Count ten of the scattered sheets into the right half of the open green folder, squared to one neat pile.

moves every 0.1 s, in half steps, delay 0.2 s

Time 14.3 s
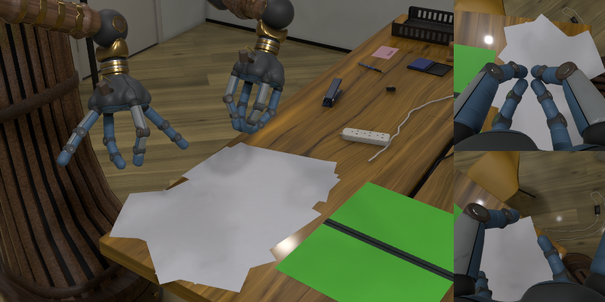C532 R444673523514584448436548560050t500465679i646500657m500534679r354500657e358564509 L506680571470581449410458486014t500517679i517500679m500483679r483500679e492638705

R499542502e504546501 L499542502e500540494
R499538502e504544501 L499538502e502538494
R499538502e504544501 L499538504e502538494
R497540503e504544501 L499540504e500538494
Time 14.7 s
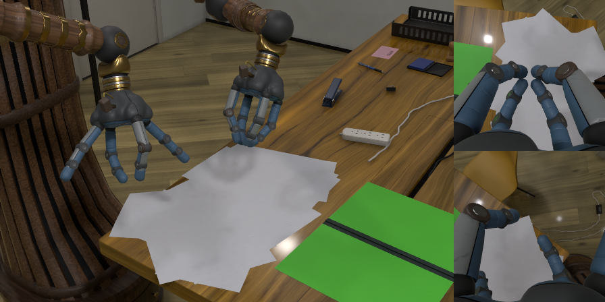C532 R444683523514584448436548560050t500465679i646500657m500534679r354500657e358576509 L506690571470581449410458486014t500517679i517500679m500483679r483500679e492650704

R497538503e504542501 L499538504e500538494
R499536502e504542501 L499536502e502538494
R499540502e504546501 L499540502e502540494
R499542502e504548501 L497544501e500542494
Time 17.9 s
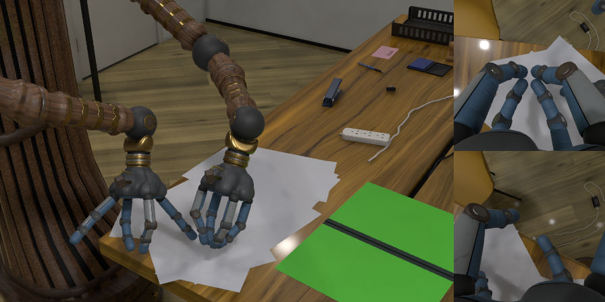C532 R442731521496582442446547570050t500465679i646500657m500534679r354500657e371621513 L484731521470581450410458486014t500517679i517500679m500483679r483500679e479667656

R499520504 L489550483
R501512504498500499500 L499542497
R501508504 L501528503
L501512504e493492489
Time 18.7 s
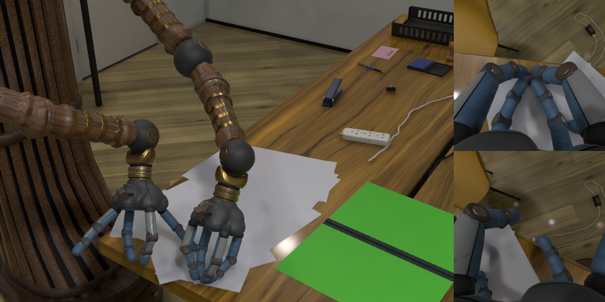C532 R442738522496581442446547570050t500465679i646500657m500534679r354500657e372625514 L480744512470581449410458486014t500517679i517500679m501484678r484501678e471666647

R499498502500500500500 Lr498499501
R499500502
R499502502 L497502503m498498501
R501504503 L497504503m498497501r498498502
L499504504r497498502
R499502502
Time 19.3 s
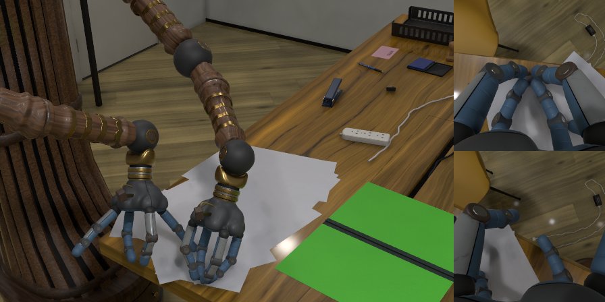C532 R442738522497582442446547570050t500465679i646500657m500534679r354499657e371625514 L480744512471581449410458486014t500517679i517500679m501484678r484501678e471666647

hold
R499500502r500502500 Lm497496502r496498502
Lr495497502
hold
R501500504
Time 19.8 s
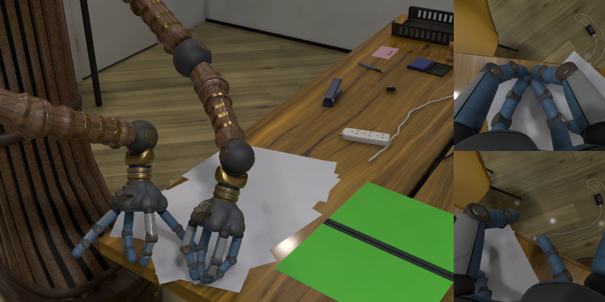C532 R442738522497582443447547570050t500465679i646500657m500534679r354499658e371625514 L480744512470581449410458486014t500517679i517500679m501484678r484501678e471666647

R504500512499494504500 Lm496495503r495497503
R509500522499488504500r500503499 Lr495497503
R513500534497482503500
R516502544497480501500 Lr495497503
R518502546499478502500
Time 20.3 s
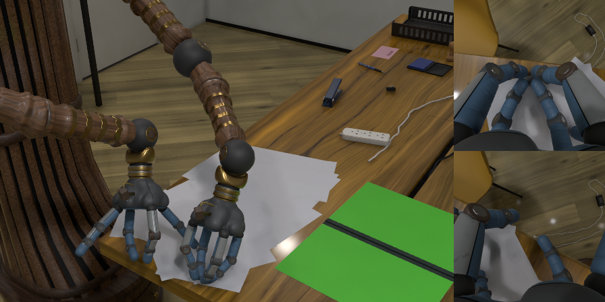C532 R444738525500582442443547567050t500465679i646500657m500534679r355499659e372625514 L480744512470581449410458486014t500517679i517500679m500484679r484501678e471666647

R520500547499476504500r499503499e535496514 Lm496494502r494496503
R521500548499476504500e537494515
R523500550499476504500
R523500550499476504500r499503500 L499506504
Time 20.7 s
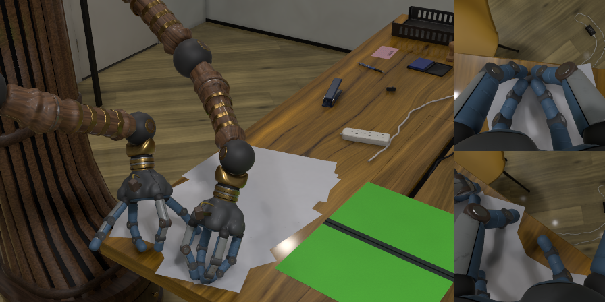C532 R449738535511582443432548555050t500465679i646500657m500534679r356500658e378624516 L480744512470581449410458486014t500517679i517500679m500483678r484500679e471666647

R523500550497476503500 Lm496494503
R523502550497478501500r498503499 Lr493496503
R523502548499478502500
R520502539499482504500r497503498
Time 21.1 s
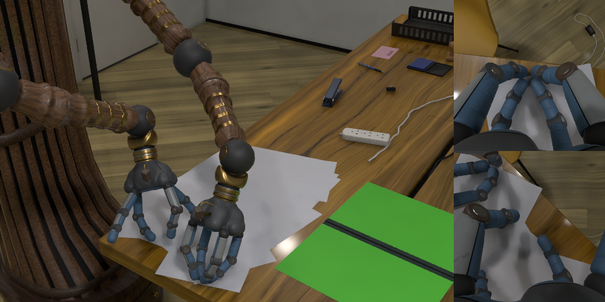C532 R455738546520581446424548543050t500465679i646500657m500534679r355500659e383624519 L480744512470581449410458486015t500517679i517500679m500483679r484500679e471666647

R512498532497488503500r498503498 L500502506
R502490530498494499500 L507484515
R494482536499498496500 L517466531500498500500r493497503
R487472549501502492500r498500498 L532452554500494500500m500499501r498500501
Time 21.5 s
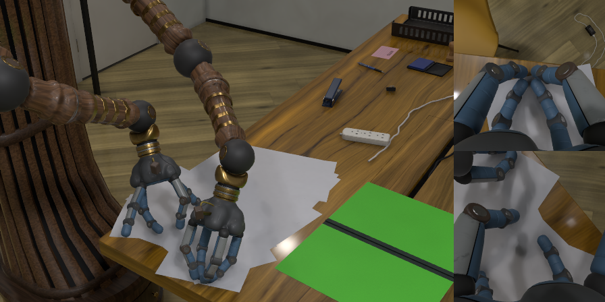C532 R458738552525582448420548537050t500465679i646500657m500534679r354501658e386624520 L480744513470581449410458486016t500517679i517500679m499482679r482499679e471666647

R480472563503502491500r499498499 L546450573500490500500m503504498r504503498
R478480569505502491500r499497499 L556458583500488500500r505503498e547518584
R478488569505504493500 L558472584499486502500e539516582
R478494569505504493500 L558482584499484502500m501502499r502501499e529520580
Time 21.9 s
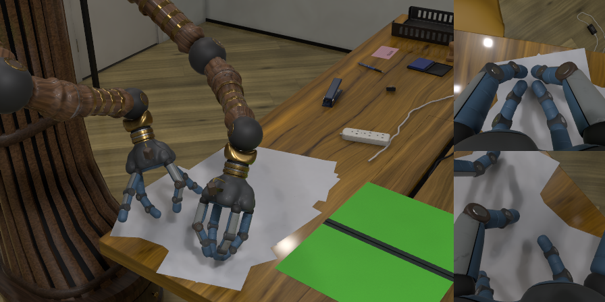C532 R455733563529581450424552539050t500465679i646500657m500534679r355502659e387625521 L489734525474581447411459480018t500517679i517500679m498480680r479499680e480671661

R480496569505504493500 L559484586502484501500
R479498571505504493500 L559486586502484501500
R477498571506504494500 L559486586500484500500e513518572
R478500569506502494500 L559488586500484500500e511516572
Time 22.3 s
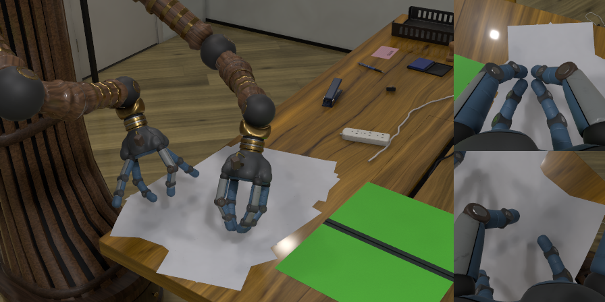C532 R450732580533581452429555544050t500465679i646500657m500534679r356500659e392633525 L504730545482581444415459468015t500517679i517500679m500483679r482500679e488677685

R478502569506502494500 L559486584502484501500e507514566
R478502569505504493500 L558488584501484503500e503514563
R476502568505504493500 L558488584499484502500e502512562
R476504568505504493500 L559490584500484500500e498510561
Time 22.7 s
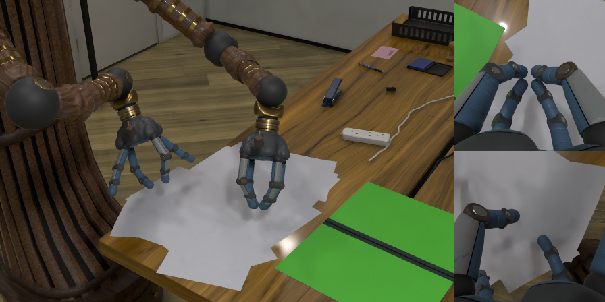C532 R445732596536582455433556548050t500465679i646500657m500534679r356500659e398642531 L518727564489581442420458458015t500517679i517500679m500483679r482500679e489682702

R476506568505502493500 L558490584502482501500e497508556
R474508567505502493500 L558488584502482501500e496508554
R471512564505504493500 L558488584501484498500e495506551
R468518561505504493500 L558490582501484498500e494504549
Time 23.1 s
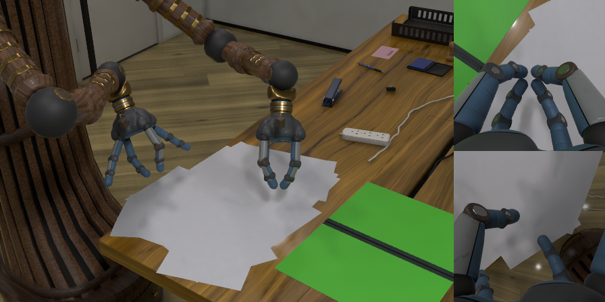C532 R440733611539582457437558552050t500465679i646500657m500534679r356500659e403653540 L531725583496581441426458447015t500517679i517500679m500483679r482500679e488685717

R468528555503502492500 L556490581502482501500e495504545
R472544539498500489500 L556490583502482501500e496502543
R481554519494500487500 L555488579500484500500e494500540
R498554499493500489500 L551490571500486500500e494498534
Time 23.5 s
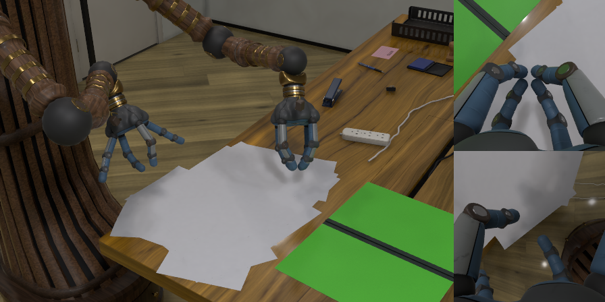C532 R435738622543580458441560554050t500465679i646500657m500534679r356500659e406661548 L543723599503581441433458439015t500517679i517500679m500483679r482500679e487686726

R511544487493500491500 L541492559502488501500e498496525
R512528485496500494500 L526494541503492499500e500496517
R505516491499500497500 L514496522501494498500
R501506496499500497500 L506496508
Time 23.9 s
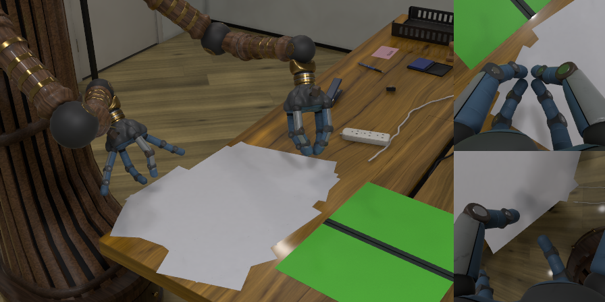C532 R436749621549574453446568550050t500465679i646500657m500534679r356500659e408667555 L555722614509581442439458432015t500517679i517500679m500483679r482500679e485686735

hold
hold
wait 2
R497500497
R495500496 L495496496
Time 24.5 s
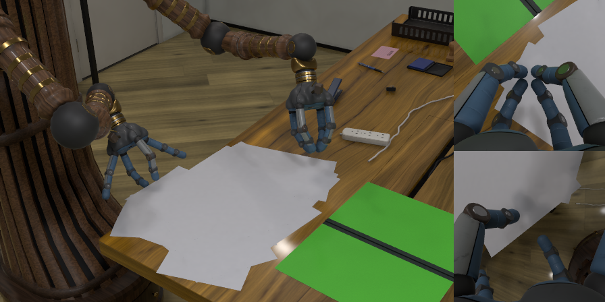C532 R436750621550573453447568550050t500465679i646500657m500534679r356500659e408668555 L556721615511581442440458431015t500517679i517500679m500483679r482500679e485686736

hold
hold
R499498497 L496498499
hold
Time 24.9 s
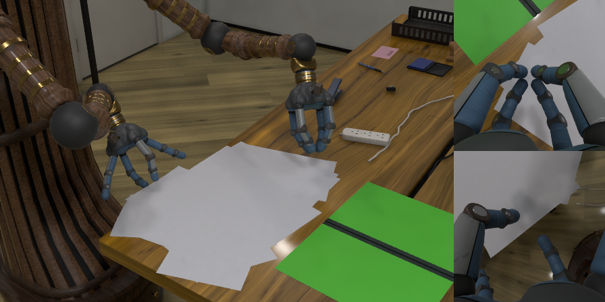C532 R436750620550573453447568550050t500465679i646500657m500534679r356500659e407668555 L556721615511581442440458431015t500517679i517500679m500483679r482500679e485686736

Rt500501500m500499500r498500498
R510500489t500505500m500496500
R528500476
R536494470502502501500t500505500m500495500
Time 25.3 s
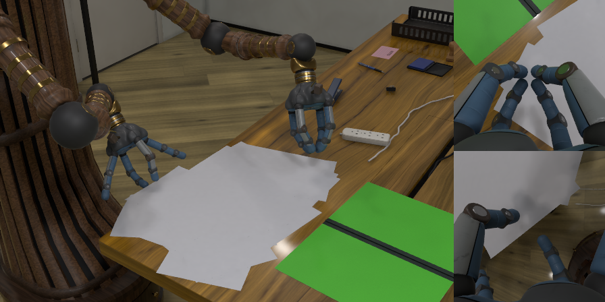C532 R436750620550573453447568550049t500466679i646500657m500534679r356500660e407667554 L555721615511581442440458431015t500517679i517500679m500483679r482500679e485687736

R531486473t500505500m500495500
R522482480t500505500m500495500
R514480490t500505500m500495500
R506480496497500497500t500505500m500495500
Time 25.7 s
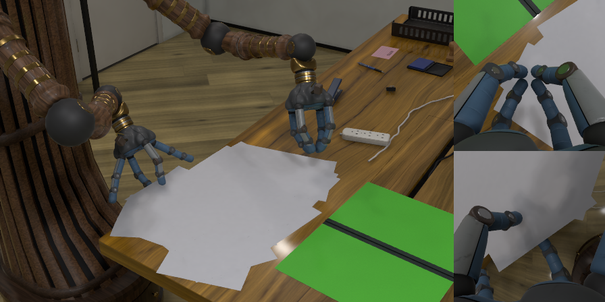C532 R443749614549573453447568551038t500471679i646500657m500529679r357500660e407662550 L555721615511581442440458431015t500517679i517500679m500483679r482500679e485687736

R500482500496500494500t500505500m500495500
R497484501498500495500t500505500m500495500
R499484497t500505500m500495500
R501486496500500500500t500505500m500495500
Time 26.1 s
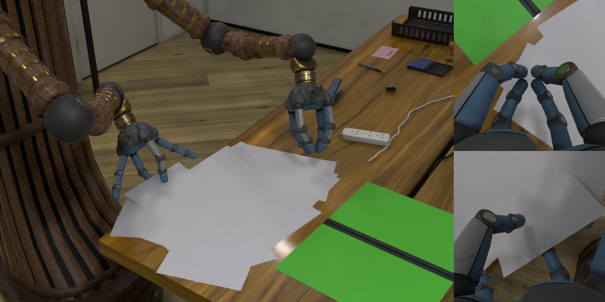C532 R445745613550572452449570550025t500479679i646500657m500523679r357500660e408660549 L555721615511581442440458431015t500517679i517500679m500483679r482500679e485687736

R504488495501500503500t500505500m500494500
R504488495503500503500t500505500m500494500
R504488495503500503500t500505500m500494500
Rt500505500m500494500
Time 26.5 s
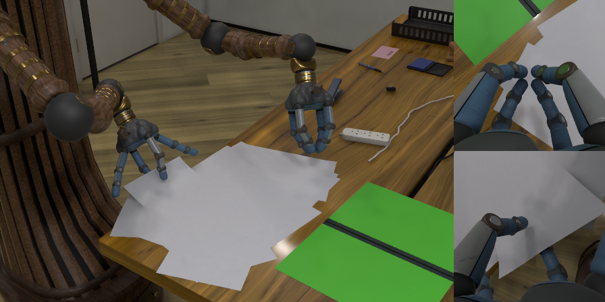C532 R446742612550572452448569550013t500485679i646500657m500517679r357500660e407658547 L555721615511581442440458431015t500517679i517500679m500483679r482500679e485687736

R499496497t500505500m500494499
Rt500505500m500493499
Rt500505500m500493501
Rt500507500m500493501
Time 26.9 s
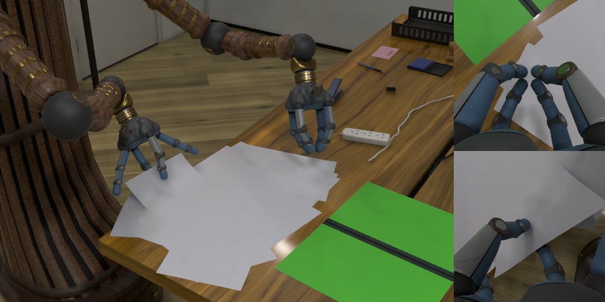C532 R447741611549573453447568551000t500491679i646500657m500510679r357500660e407657546 L555721615511581442440458431015t500517679i517500679m500483679r482500679e485687736

Rt500508499m500491499
Rt500508495i498500503m500488495r499500499
Rt500509494i495500504m500486494r503500502
Rt500510494i492500506r505500504
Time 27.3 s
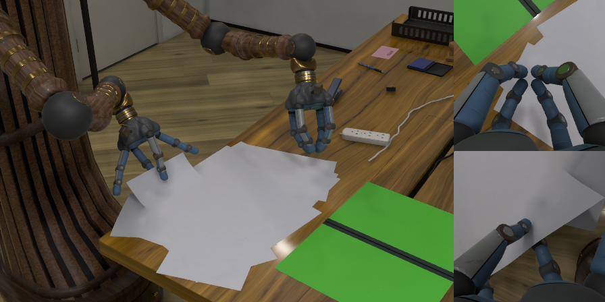C532 R447741611549573453447568551000t500491683i646500657m500510684r357500660e407657546 L555721615511581442440458431015t500517679i517500679m500483679r482500679e485687736

Ri492500506r504500503
Ri493500505r501500501
R498488499502500501500i495500504
R499470497505500504500i495500504r499500499
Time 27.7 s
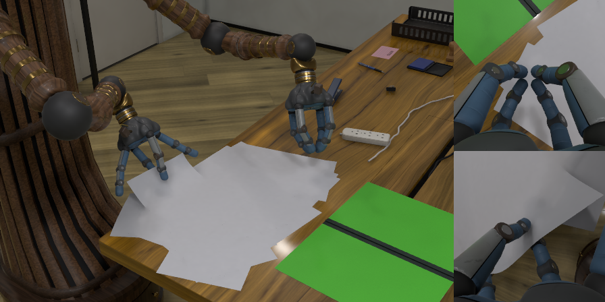C532 R447741611549573453447568551000t500490682i639500663m500508683r365500667e407657546 L555721615511581442440458431015t500517679i517500679m500483679r482500679e485687736

R502442494509500510500i495500504
R505416493514500515500i494500504e484442454
R511400487517500517500i494500504r502500501
R517396483516500516500r504500502
